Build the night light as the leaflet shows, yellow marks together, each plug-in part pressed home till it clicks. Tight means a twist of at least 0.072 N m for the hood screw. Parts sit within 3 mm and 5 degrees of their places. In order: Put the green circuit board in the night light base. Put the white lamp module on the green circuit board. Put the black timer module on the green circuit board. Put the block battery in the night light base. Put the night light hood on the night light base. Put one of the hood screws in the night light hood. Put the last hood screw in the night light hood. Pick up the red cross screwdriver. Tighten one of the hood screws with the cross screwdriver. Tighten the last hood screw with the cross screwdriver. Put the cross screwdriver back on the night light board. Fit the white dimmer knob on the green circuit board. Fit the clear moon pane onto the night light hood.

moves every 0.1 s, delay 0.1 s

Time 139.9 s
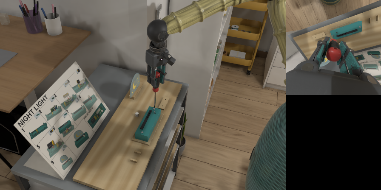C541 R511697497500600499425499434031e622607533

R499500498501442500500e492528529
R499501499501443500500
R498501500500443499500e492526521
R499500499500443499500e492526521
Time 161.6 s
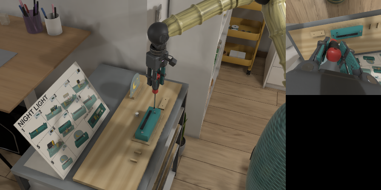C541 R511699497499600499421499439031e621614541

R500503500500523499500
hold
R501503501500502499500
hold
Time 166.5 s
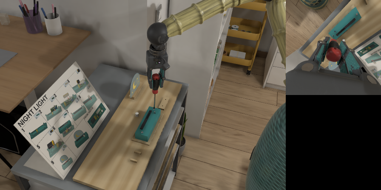C541 R511699497499600499402499482031e621608535

R501502501500498500500
R499499500500495499500
R499495500500495499500
R500491500
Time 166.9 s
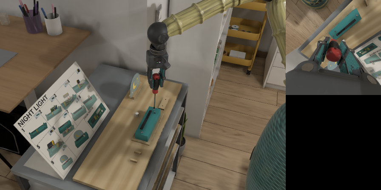C541 R511699497499600499403499478031e622609536

R501492499
hold
R499499500
hold
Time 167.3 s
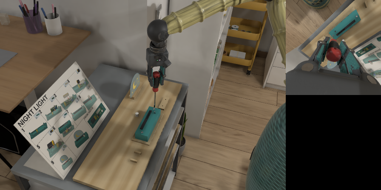C541 R511697497500600499403499477031e622608535

hold
hold
R496493494501499500500
R492487486502496501500
R481489469505492501500e480494479
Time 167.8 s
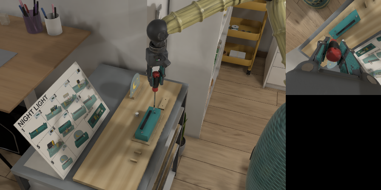C541 R510696496500600499403499476031e621608534

R472495457506488502500e466495471
R466502450507487502500e462496465
R468504449507486503500e463498464
R471505451506486504500e466499464
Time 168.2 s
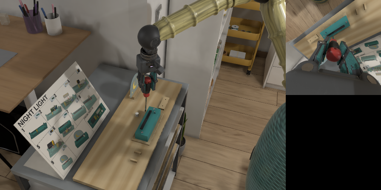C541 R499693480497600507408500461031e609606522

R470505451506486504500e469500465
R471506451506486505500e470502465
R472507453506485505500e473503466
R473506454505485505500e475504467
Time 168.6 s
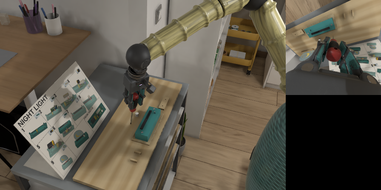C541 R487696458490598515418500443031e595606506

R473506455505486505500e476505467
R474506456505486506500e478505468
R474506456505486506500e480506469
R475507458504486506500e481508471
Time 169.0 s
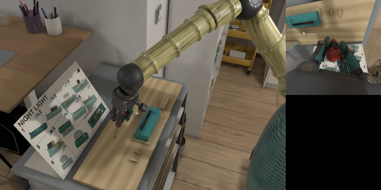C541 R475698438479596520432500427031e584608492

R474507459504485506500e482509472
R475508461504485507500e483509474
R475509463503486507500e484509476
R478512466503487507500e485510479
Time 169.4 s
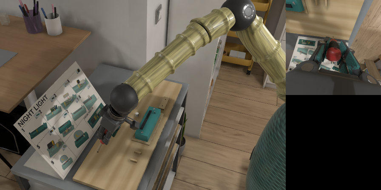C541 R464702420467592520449501414031e575612479

R481516471502489506500
R487522482501493504500
R494524493500497502500
R499521499
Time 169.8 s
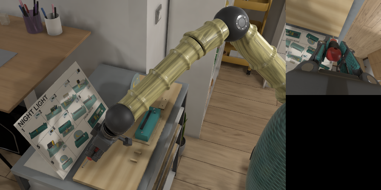C541 R456709408458589517463501407031e569617470

R502514501
R507511498499499497500e496505506
R515512495498499494500e495507511
R522519492496500490500
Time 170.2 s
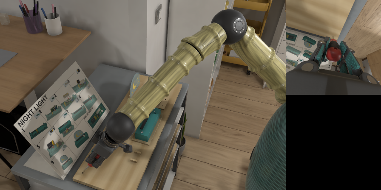C541 R457716407458589516464500407031e568618470

R525526492494501486500
R525533491494500484500
R524538491494500484500e481528516
R520539493494500485500e479532515
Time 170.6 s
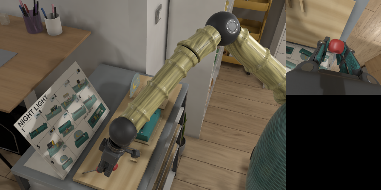C541 R467726404474596510464500407031e564624475

R515537494495500486500e479533513
R509532497495500488500
R505526497496500490500
R502518499497500493500
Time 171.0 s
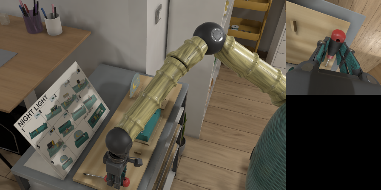C541 R474742401493600503464500407031e555637480

R503512499
R501506500499500497500
hold
hold
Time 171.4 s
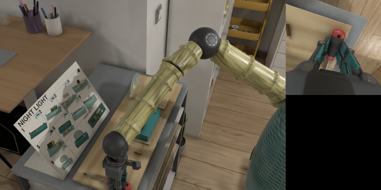C541 R475747401499600500464500407031e553641481

hold
R501501500500500499511
R501500500
hold
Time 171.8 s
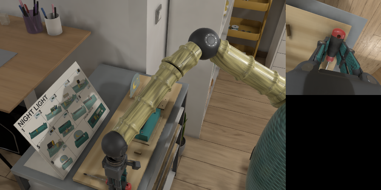C541 R475747401500600500464500407037e553642481

R500498500
hold
hold
hold
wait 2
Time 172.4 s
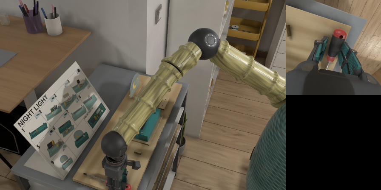C541 R475747401500600500464500407042e553642481

R500487500
R500474500e506491504
R501465501e508488505
R502466504500498500500e510487506
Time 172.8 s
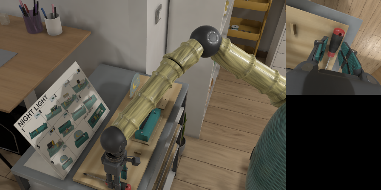C541 R475739401500600500464500407042e554640482

R502472518500494500500e512488518
R505480534500489500497e513493531
R507488546500485500497e514497541
R507495551500484500500e514502545
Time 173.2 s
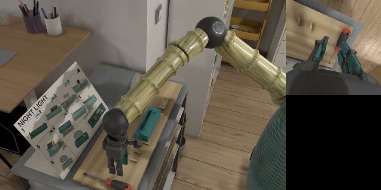C541 R476728411499600500475500403039e559635489

R507498551500483499500e515504545
R508500552500483499500e516506543
R508500553501483500500e517507542
R508500552501483500497e518508541
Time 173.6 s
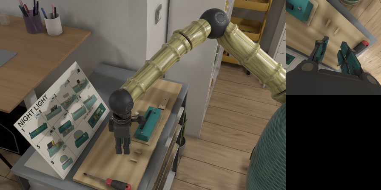C541 R479728434500600499501499400039e566636509

R507500552501483499500e519509539
R507500552500484499500e520510538
R507500552500484500500e521510537
R508500552501483500500e522510536
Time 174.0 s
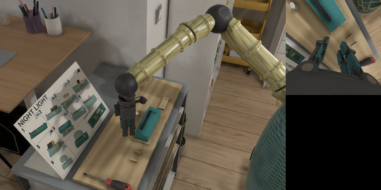C541 R482728457500600499526499403036e574640527

R508500551501483500500e522511534
R507501551501483499497e522512532
R507504552501483499500e522513530
R507509549500484500500e521515528
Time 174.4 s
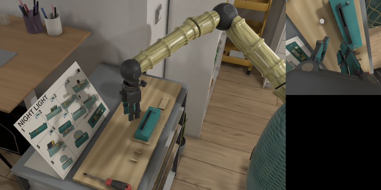C541 R486728479500600500550500413033e584645543

R506518538500488500500e514516522
R504525526501492500500e506516515
R501523512501496500500
R500516502
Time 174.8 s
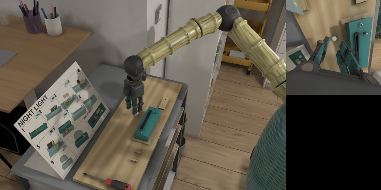C541 R488736495500600500564500423033e590652553

R500508499
hold
hold
hold
hold
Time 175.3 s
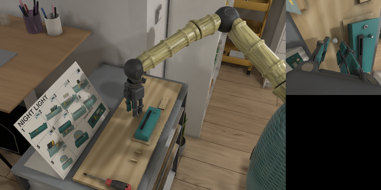C541 R488740495500600500564500423033e590654553

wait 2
R500508498500500500497
R500515497500500500492
R499517497e495509501
R499513499
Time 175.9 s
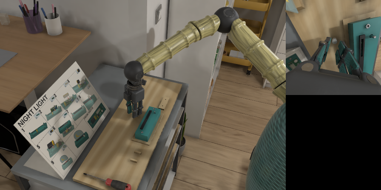C541 R488743494500600500564500423025e589655553

R500507500
hold
hold
R500500500500500500475
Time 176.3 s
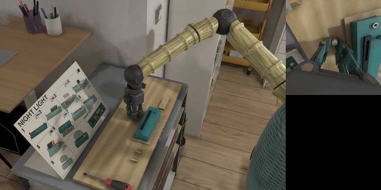C541 R487746494500600500564500423025e588657553

hold
hold
hold
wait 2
R500486499
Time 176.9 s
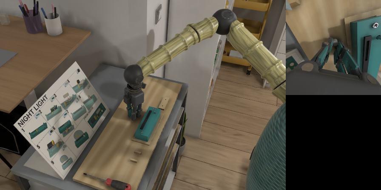C541 R487747494500600500564500423015e588657553

R501472499500497500500e506489499
R507460498500487500500e511488502
R513458497500474499500e515489505
R518466496500461499500e514496508
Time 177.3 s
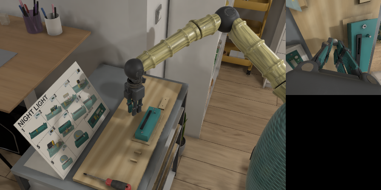C541 R489736493500600500570500429015e591653554

R521479496501453500500e514504512
R521491496501453500500e512508513
R519496496500458499500e509509511
R513498496500469499500e506508508
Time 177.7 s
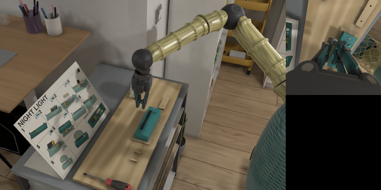C541 R497726492499600500599501484015e597653558

R509499498500478499500
R510500498500477499500
R514501497500470500500e506509508
R519502496500460500500e509513511
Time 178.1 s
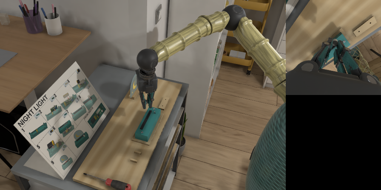C541 R502725491500600500597500526015e600656561

R522503496500453500500e510515512
R521505495500452499500e509515512
R519508495500457499500e506513509
R512511497500471499500e504512507
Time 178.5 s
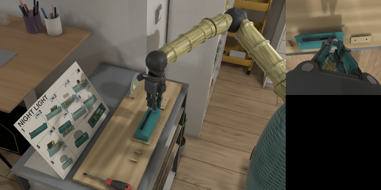C541 R511726489500600500561500580015e604662566

R506512499500485500500e502510505
R502508500500494500500e500506502
hold
hold
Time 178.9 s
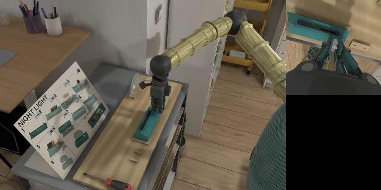C541 R514731489500600500535500594015e605666569

R500499499
hold
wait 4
R501502500
R501504500
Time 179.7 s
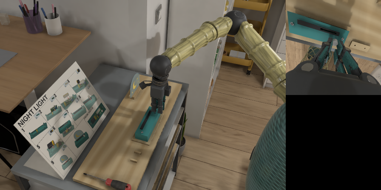C541 R514731488500600500535500594015e605666568

R501504499
R500504499
R500505499
R500506500
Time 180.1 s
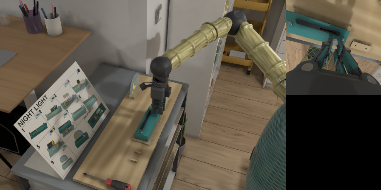C541 R515732488500600500535500594015e605666569

R500504500
hold
hold
R500501500
R500504500
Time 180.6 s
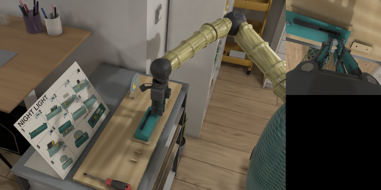C541 R515734488500600500535500594015e605667569

R500506500
R500506499
R500508499
R500511500e497508501
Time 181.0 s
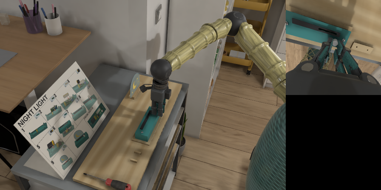C541 R515735488499600500535500594015e605667569

hold
R500509500
R500506500
R500502500
